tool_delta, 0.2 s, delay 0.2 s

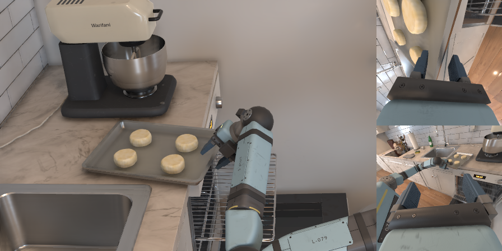R 512 615 1567, -89 7 -44, -44 3 90, 94. L -21 902 1354, -68 69 25, 64 73 -24, 46. Camera 1838, -5 51 86, 100 10 0

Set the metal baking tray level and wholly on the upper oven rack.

R500500500 L500498512534499500500
